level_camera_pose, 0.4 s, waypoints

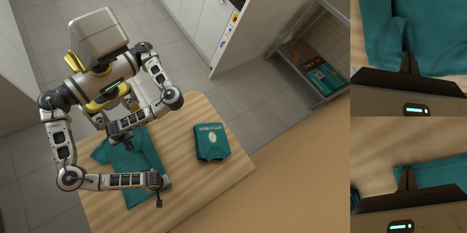R 52 941 23, 25 96 -12, -89 17 -43, 2. L -152 930 262, 12 99 7, -89 14 -44, 2. Base. Camera 1768, 11 91 41, 99 -12 0
R513735256525596488411517457002 L462733315512599507411514456002 B500500500

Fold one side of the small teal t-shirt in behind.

R513736256525596489411518457003 L462735315512599507411514456004
